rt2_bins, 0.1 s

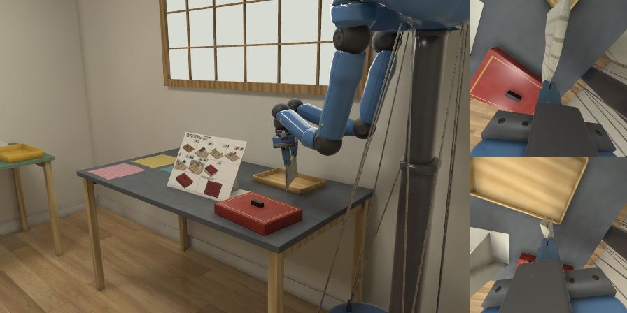R 453 -161 202, 0 0 -100, -96 -29 0, 2. L 403 6 202, -13 -4 -99, -95 -29 13, 2. Base. Camera -346 1500 654, 55 -80 -25, -83 -56 -2

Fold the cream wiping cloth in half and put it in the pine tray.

0 136 118 129 129 128 138 241 129 115 128 126 132 139 240 128 128 128
